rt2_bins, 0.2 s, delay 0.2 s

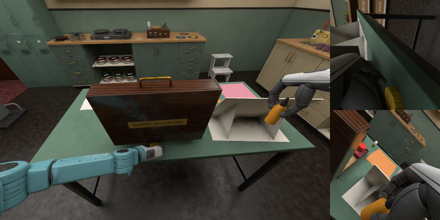R 375 -359 354, 0 0 -100, 100 0 0, 24, tips 15 26 124, 21 65 125, 4 66 125. L 479 17 21, 71 0 -70, 0 100 0, 43, tips 15 -7 124, 15 -86 125, 6 -44 74. Base. Head -5 42. Camera 130 -7 595, 74 -6 -67, -9 -100 0

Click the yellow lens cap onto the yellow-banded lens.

0 128 128 128 128 128 128 231 128 128 128 128 128 128 128 128 128 132 128 127 128 128 128 142 128 128 128 128 128 128 128 128 128 128 128 128 128 128
